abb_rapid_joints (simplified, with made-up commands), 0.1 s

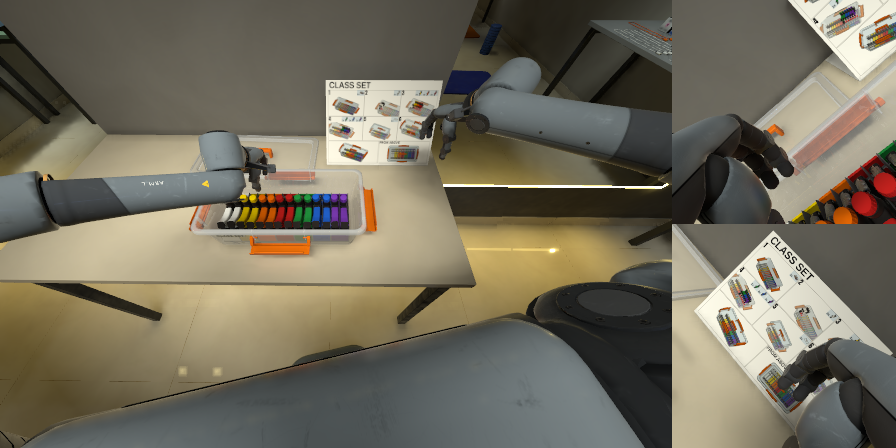R joints 40 96 -49 112 74 -45 35, 591 -391 257, 0 1 -100, 100 7 0, 74, tips 17 1 124, 28 92 125, 6 92 125, -13 40 66. L joints 77 58 -94 107 38 -52 78, 637 105 178, 8 7 -99, -98 20 -6, 45, tips 16 -16 123, 26 -77 124, 6 -77 125, -13 -40 66. Torso joints 677. Base. Camera 120 -15 660, 55 -11 -83, -20 -98 0
T_ROB_R: MoveAbsJ [40.2,95.7,-48.5,112.5,73.5,-45.0,35.0], v10, fine, tool0;
T_ROB_R: g_MoveTo 74.4;
T_ROB_R: Set_thumb [16.9,1.0,123.6];
T_ROB_R: Set_index [27.7,91.8,124.7];
T_ROB_R: Set_middle [5.6,92.1,124.8];
T_ROB_R: Set_ring [-13.1,40.2,66.2];
T_ROB_L: MoveAbsJ [77.4,58.3,-94.4,107.2,38.2,-51.9,77.5], v10, fine, tool0;
T_ROB_L: g_MoveTo 44.8;
T_ROB_L: Set_thumb [16.3,-16.0,123.4];
T_ROB_L: Set_index [26.3,-77.4,124.3];
T_ROB_L: Set_middle [5.6,-77.1,124.6];
T_ROB_L: Set_ring [-13.1,-40.2,66.2];
Set_torso [677.3];
Set_base [0.0,0.0,0.0];

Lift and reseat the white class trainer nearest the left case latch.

T_ROB_R: MoveAbsJ [40.1,95.6,-48.6,112.3,73.4,-44.9,35.0], v20, fine, tool0;
T_ROB_R: g_MoveTo 74.5;
T_ROB_R: Set_thumb [16.7,0.7,123.6];
T_ROB_R: Set_index [27.8,92.4,124.7];
T_ROB_R: Set_middle [5.6,92.6,124.8];
T_ROB_R: Set_ring [-13.4,40.6,65.4];
T_ROB_L: MoveAbsJ [74.7,64.4,-96.0,107.5,32.7,-48.8,76.4], v400, fine, tool0;
T_ROB_L: g_MoveTo 45.1;
T_ROB_L: Set_thumb [16.4,-15.6,123.5];
T_ROB_L: Set_index [26.0,-77.9,124.0];
T_ROB_L: Set_middle [5.6,-77.7,124.3];
T_ROB_L: Set_ring [-13.3,-40.5,65.8];
